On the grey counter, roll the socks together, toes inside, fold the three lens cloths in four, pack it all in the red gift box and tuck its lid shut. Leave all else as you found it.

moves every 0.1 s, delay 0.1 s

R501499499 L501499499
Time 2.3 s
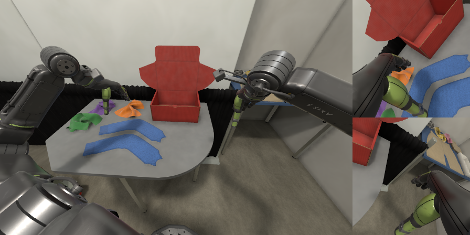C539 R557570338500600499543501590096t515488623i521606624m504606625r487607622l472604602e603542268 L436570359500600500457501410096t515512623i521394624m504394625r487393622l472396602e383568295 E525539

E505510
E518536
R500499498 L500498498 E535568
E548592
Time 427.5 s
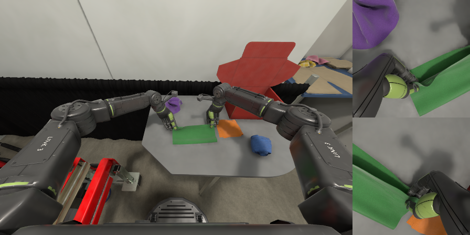C548 R551637356504579439495562579000t516544622i521558625m504558624r487555622l473556609e591568303 L498636355543570443494439421000t516462626i521448626m504449627r488453621l472451609e422569310 E500548

R499501503 L500502503
R499501503 L499502503
R499501502 L499501503
R500500501
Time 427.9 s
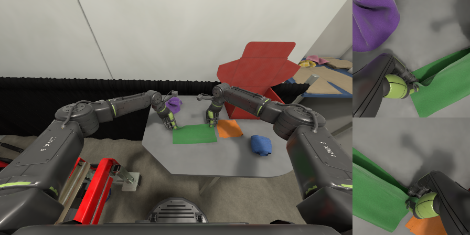C548 R551638358504579438495562579000t516544622i521558625m504558624r487555622l473556609e588569304 L498637356543570443494439421000t516462626i521448626m504449627r488453621l472451609e424570310 E500548

R500499500 L500499500
hold
hold
hold
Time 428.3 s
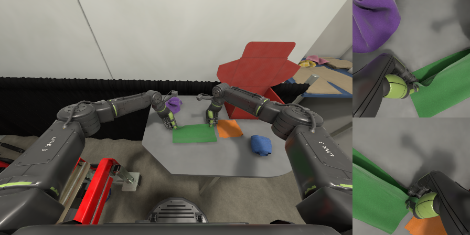C548 R551639359504579439495562579000t516544622i521558625m504558624r487555622l473556609e588569304 L498637357543570443494439421000t516462626i521448626m504449627r488453621l472451609e424570310 E500548

R499498498 L499498498t501479493l500499500
Rt501508497 L499497497t500486495i499507497m500502497r500497500l500497500
R500497497t500504499i500496499m500499500r500501500l500501500 L499497497t500498498i500495500m500495498r500489501l499492500
Rt500494501i500501500m500503500r500505500l500506500 L500497497t499500498i500498499m500496498r500492500l500493500
R500497497t499488502i500504501m500505501r500508500l499508500 L500497497t499507498i500487500m500490499r500492500l500490500
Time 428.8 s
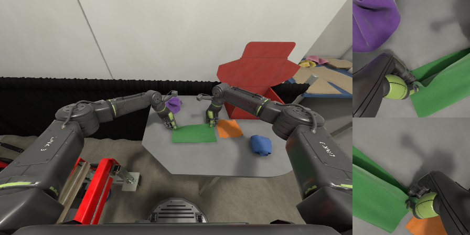C548 R551638358504579439495562579000t516543622i521558625m504558625r487556622l473558609e589569304 L498637356543570443494439421001t515462625i521447627m504445625r488445622l472445609e424570310 E500548

Rt499485502i500506501m500506501r500508500l500509500 L499497497t499504499i500492498m500496500l501495500
R500498497t499488502i500507501m500505501r500507500l500507500 L499498497t500509500i500489499m500492501r500491500l501492500
R500498497 L499498497i500496499l500493500
R500498498t500498500m500502500 Lt500504500i500498500m500496500l500494500
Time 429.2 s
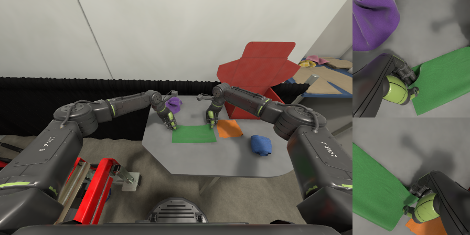C548 R551638357504579439495562579020t515529624i521564626m504564625r487564622l472567609e589569304 L498636356543570443494439421015t515468624i521437625m504438625r488439621l473438609e423569310 E500548

hold
hold
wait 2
R499498503501500500500 L499498502
R499498508503500500500 L498498507502500500500
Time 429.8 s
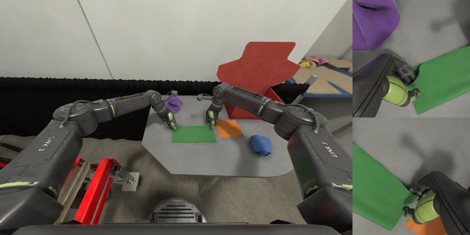C548 R551638357504579439495562579022t515529624i521565626m504565625r487566622l472568609e589569304 L498636355543570443494439421020t515471624i521436625m504436625r488435622l472433609e423569310 E500548

R499498512504500500500e492497505 L498499512504500500500
R500498515506500500500 L496498516506500500500
R500496516507500501500 L495496517507501501500e507496503
R500494515508500501500t500498500i500501500m500501500r500501500l500501500 L495493516508503503500t500501500i500499500m500499500r500499500l500499500
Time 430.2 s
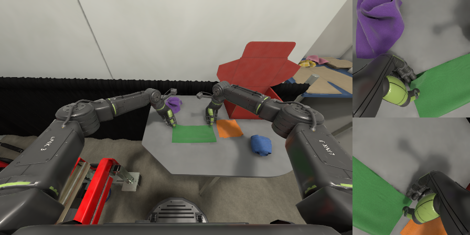C548 R551637365503584445494555583022t515529624i521565626m504565625r487566622l472568609e587567305 L497636363542574448494445417020t515471624i521436625m504436625r488435622l472433609e425569311 E500548

R499492509508499500500 L495491510508503504500
R499490502508499500500t500497500i500503500m500503500r500503500l500503500 L494490504509502504500t500502500i500498500m500498500r500498500l500498500
R499488499508498501500 L493489500509502504500m500499500
R498487498507497501500t500497500i500504500m500503500r500504500l500504500 L493486499508502503500t500502500i500498500m500498500r500498500l500498500
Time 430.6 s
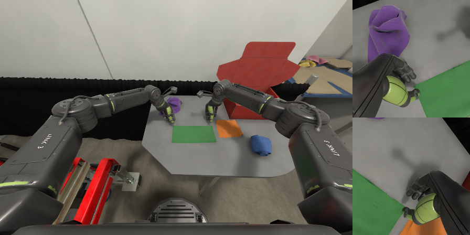C548 R551635367504589454493546589026t515526624i521567626m504567625r487568622l472570609e589566304 L495633366536582455494454411022t515472624i521435625m504434625r488434622l472432609e424566311 E500548

R497485497507496501500m500502500 L492485499508501503500
R496484497507495501500t500496500i500503500m500503500r500503500l500503500 L492484500508502503500t500502500i500498500m500498500r500498500l500498500
R496482498506493501500l500502500 L491482499508502504500
R495480498506492501500t501496500i500503500m500504500r500503500l500503500 L491480499508501504500t501502500i500498500m500498500r500498500l500498500e489482497
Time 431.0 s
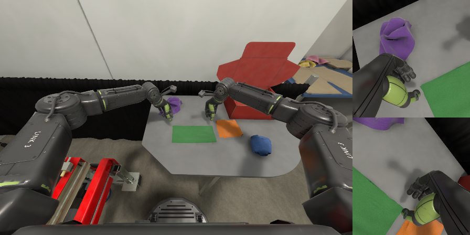C548 R550629367505593464486536592033t514523624i521571626m504570625r487571622l472573609e595564301 L491627367531588465493465407026t514474624i521433625m504432625r488432622l472430609e418560310 E500548

R495478498506492501500e508491496 L490478498508501503500m500499500
R495478498506491501500t500498500i500503500r500503499l500503500e507491496 L490477498508501503500m500499500
R496480499505492501500m500501500e504493498 L492480499506501503500
R497487498503495501500t500499500e502497499 L494487499504501502500
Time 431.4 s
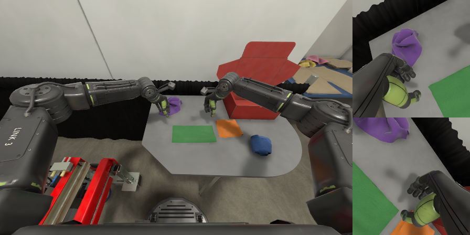C548 R548620368508596474474527592039t515520624i521574626m504574625r487574622l472576609e599560300 L487618367526593476493477403029t515475624i521431625m504431625r488431622l472429609e413552309 E500548

R498493499501498501500e500499500
R499497499500499500500e499498501 L499497499
hold
hold
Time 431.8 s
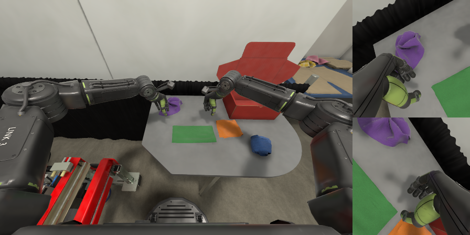C548 R547617367508597475470526592040t515519624i521575626m504574626r487575621l472577609e600559299 L486616367525594478493479403029t515475624i521431625m504431625r488430622l472429609e411550308 E500548

hold
R500499499
R499499498500498500500
R496499496501495501500
R493499493502492501500m500501500
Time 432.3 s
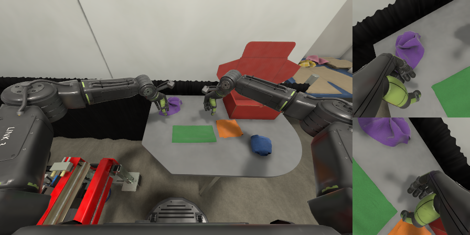C548 R547617367509597475469526592040t515519624i521575626m504574626r487575621l472577609e600559299 L486616367525594478493479403029t515475624i521431625m504431625r488430622l472429609e411550308 E500548

R490500491503488501500
R489500490504486502500t500499500
R489501490503486502500
R490502491503486502500i500501500r500501500l500501500
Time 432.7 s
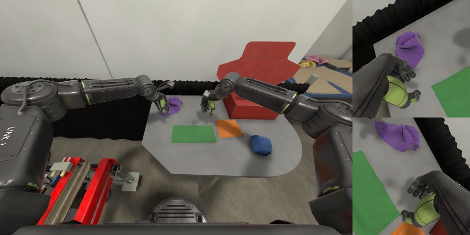C548 R544618365510598481454521586041t515519624i521575626m504575626r487575621l472577609e602560297 L486616367525594478493479403029t515475624i521431625m504431625r488430622l472429609e411550308 E500548

R490502491503486502500 L500499499
R490502490503486502500
R490502490502486502500
R491503491502486503500t500499500m500501499
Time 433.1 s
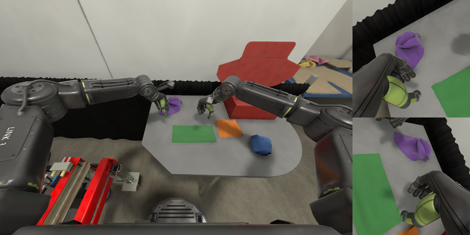C548 R539619361511599488437516576042t515519624i521575626m504575626r487576621l472578609e603562296 L486616367525594478493479403029t515475624i521431625m504431625r488430622l472429609e411550308 E500548

R490503491502486503500
R491504491502486502500m500501500l500501500
R491504491502486502500
R491504491501486502500
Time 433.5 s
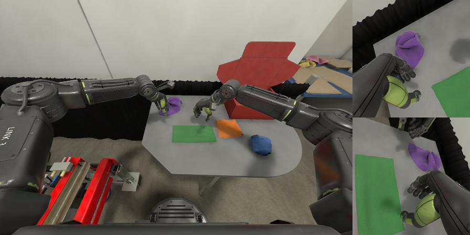C548 R535621358509599493420511559043t515518624i521576626m504576625r487576621l472578609e604565295 L486616367525594478493479403029t515475624i521431625m504431625r488430622l472429609e411550308 E500548

R491504491501485502500
R492504491501485503500e497505501
R491505490501484503500e497505501
R491507490501482503500e495507502
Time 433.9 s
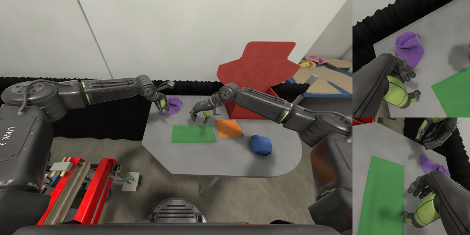C548 R532623355507600497410508542043t515518624i521576626m504576625r487576621l472579609e603567295 L486616367525594478493479403029t515475624i521431625m504431625r488430622l472429609e411550308 E500548

R490508490501481504500
R491508490501482504500
R492510490500484503500
R494511493500486502500
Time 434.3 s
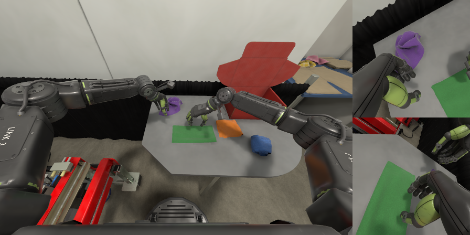C548 R527627350502600499401502514043t515518624i521576626m504576625r487576621l472579609e600572296 L486616367525594478493479403029t515475624i521431625m504431625r488430622l472429609e412550308 E500548

R495512494500490502500
R497513496501494501500
R499516498
R499516499500499500500
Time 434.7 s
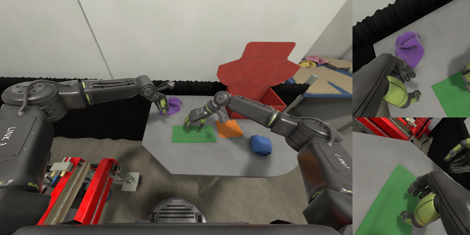C548 R525633349500600500400500501043t515518624i521576626m504576625r487576621l472579609e598576296 L486616367525594478493479403029t515475624i521431625m504431625r488430622l472429609e412550308 E500548

R499514499
R500508499
R500503499
hold
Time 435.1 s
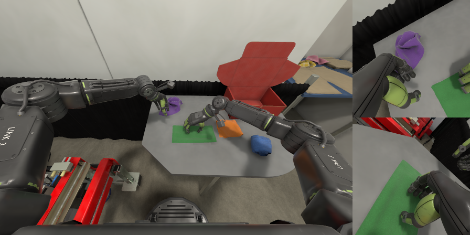C548 R525639349499600500400499500043t515518624i521576626m504576625r487576621l472579609e597578296 L486616367525594478493479403029t515475624i521431625m504431625r488430622l472429609e412550308 E500548

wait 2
R500500499
R500501499
R500502499
R500502499
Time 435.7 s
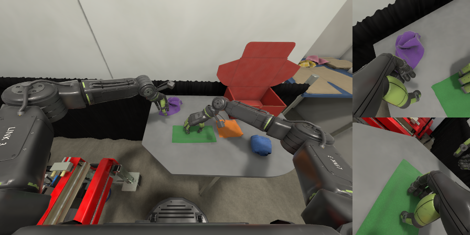C548 R525639349500600500400500500043t515518624i521576626m504576625r487576621l472579609e597579296 L486616367525594478493479403029t515475624i521431625m504431625r488430622l472429609e412550308 E500548

R499503499
R499502499
R500502498
R500502498
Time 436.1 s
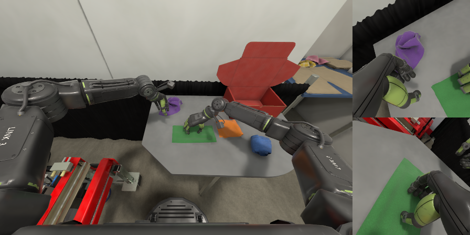C548 R525641349500600500400500500043t515518624i521576626m504576625r487576621l472579609e597579296 L486616367525594478493479403029t515475624i521431625m504431625r488430622l472429609e412550308 E500548

R500502499
R499502499
Ri500501499
R500502499
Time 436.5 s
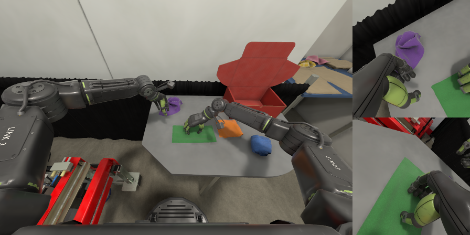C548 R525642349499600500400499500043t515518624i521575626m504576625r487576621l472579609e596580296 L486616367525594478493479403029t515475624i521431625m504431625r488430622l472429609e412550308 E500548

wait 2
Ri500501500r500498500l500497500
Rt500509499i500496500m500498500r500495500l500495500
R500503499t501517497i500492499m500496499
Rt502524495i500489499m500494499
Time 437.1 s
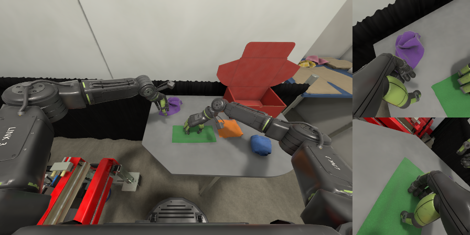C548 R525642349500600500400500500040t515520624i521575625m504575625r487573621l472575609e596580296 L486616367525594478493479403029t515475624i521431625m504431625r488430622l472429609e412550308 E500548

R500502498t502520495i500490498m500493499r500497500l501497500
Rt501513497i500491499m500493500r500496500l501495500
Rt500507499i500492499m500494500r500494500l500494500
R501502499m500495500r500494500l500494500
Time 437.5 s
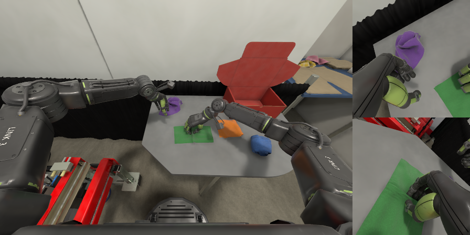C548 R525642349499600500400499500005t517544619i521562623m504565624r487568621l473570609e596580296 L486616367525594478493479403029t515475624i521431625m504431625r488430622l472429609e412550308 E500548

R500502499500500499500t499498501i500498500r500494500l500494500
Rt499495502i500500501m500498501r500495500l500495500
R501503498t499493503i500501501m500500501l500496500
Rt499493503i500503502r500498500
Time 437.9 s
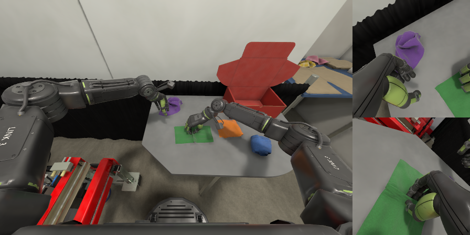C548 R525642349500600500400500500005t516541621i521560623m504562623r487562621l472564609e596580296 L486616367525594478493479403029t515475624i521431625m504431625r488430622l472429609e412550308 E500548

Rt499494502m500501501r500498500l500498500
hold
Rt500496501m500500501r500498500l500498500
Rt500496501
Ri500503501
